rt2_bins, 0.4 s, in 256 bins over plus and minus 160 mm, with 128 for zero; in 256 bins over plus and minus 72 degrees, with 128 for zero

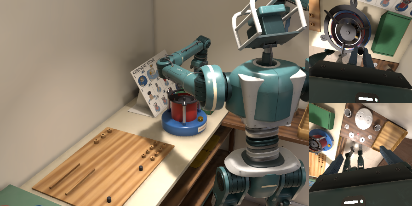R 524 -243 517, 0 0 -100, 0 -100 0, 110. L 562 155 268, 10 15 -98, 81 -58 -1, 17. Base. Camera -1281 575 1101, 88 -9 -46, -12 -99 -3

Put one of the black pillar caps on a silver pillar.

0 128 128 128 128 128 128 0 130 112 116 128 128 128 255 128 128 128
